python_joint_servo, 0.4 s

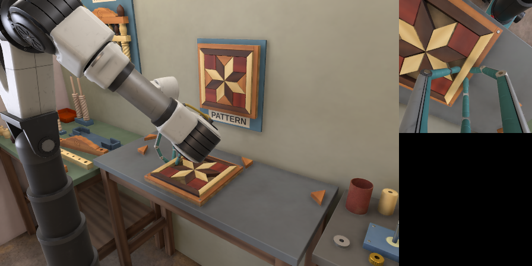R joints 33 33 -64 118 44 -100 -21, 424 -92 32, 0 0 -100, -1 100 0, 25, tips 0 -21 200, 15 10 199, -15 10 199. Torso joints 495. Base. Camera -253 -787 563, 71 58 -40, 62 -78 -4
arm.servo_j([0.568, 0.578, -1.119, 2.054, 0.768, -1.744, -0.369])
arm.gripper.move(0.025)
arm.move_thumb(0.000, -0.021, 0.200)
arm.move_index(0.015, 0.010, 0.199)
arm.move_middle(-0.015, 0.010, 0.199)
torso.move(0.495)
base.move(0.000, 0.000, 0.000)

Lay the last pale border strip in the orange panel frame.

arm.servo_j([0.579, 0.575, -1.116, 2.069, 0.781, -1.763, -0.371])
arm.gripper.move(0.033)
arm.move_thumb(0.000, -0.026, 0.200)
arm.move_index(0.020, 0.013, 0.199)
arm.move_middle(-0.020, 0.012, 0.199)
